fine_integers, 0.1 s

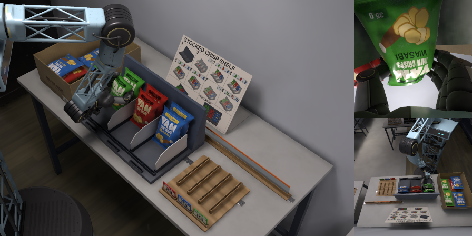R 545 273 119, 69 69 -23, -64 73 25, 77, tips 0 -53 176, 30 47 178, 0 48 178, -30 46 178. Base. Camera 553 -1256 1472, 11 69 -72, 99 -16 0
54549,27294,11881,-4819,18034,7379,7698,0,-5258,17632,3034,4715,17836,0,4770,17827,-3034,4644,17797,0,0,0

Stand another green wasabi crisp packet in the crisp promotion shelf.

54902,27508,10826,-4762,18070,7361,7476,0,-5138,17668,3034,4629,17814,0,4630,17820,-3034,4604,17786,-15,1,-2
